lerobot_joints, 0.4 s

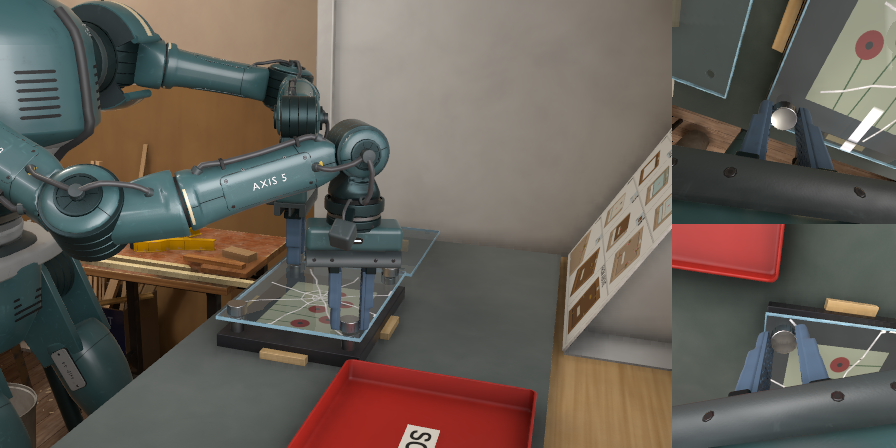R joints 63 6 -46 58 44 -105 103, 580 -91 70, -1 0 -100, -93 -37 1, 24. L joints 77 35 -86 105 80 -89 -100, 430 119 69, -1 0 -100, 18 -98 0, 24. Torso joints 418. Base. Camera 810 -882 431, -29 91 -28, 95 31 2
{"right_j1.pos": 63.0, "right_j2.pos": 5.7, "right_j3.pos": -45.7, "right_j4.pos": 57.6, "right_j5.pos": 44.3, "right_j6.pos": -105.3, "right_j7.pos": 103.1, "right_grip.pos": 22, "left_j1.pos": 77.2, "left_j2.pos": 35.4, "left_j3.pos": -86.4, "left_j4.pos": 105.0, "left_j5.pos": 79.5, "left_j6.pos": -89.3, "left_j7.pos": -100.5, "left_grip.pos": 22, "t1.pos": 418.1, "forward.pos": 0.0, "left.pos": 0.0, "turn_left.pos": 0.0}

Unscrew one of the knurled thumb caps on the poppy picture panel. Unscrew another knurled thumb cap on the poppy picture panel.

{"right_j1.pos": 66.0, "right_j2.pos": 8.3, "right_j3.pos": -53.3, "right_j4.pos": 57.5, "right_j5.pos": 52.2, "right_j6.pos": -102.3, "right_j7.pos": 51.2, "right_grip.pos": 0, "left_j1.pos": 75.3, "left_j2.pos": 34.9, "left_j3.pos": -83.9, "left_j4.pos": 104.7, "left_j5.pos": 78.3, "left_j6.pos": -91.4, "left_j7.pos": -46.1, "left_grip.pos": 0, "t1.pos": 418.3, "forward.pos": -0.2, "left.pos": -0.1, "turn_left.pos": 0.0}
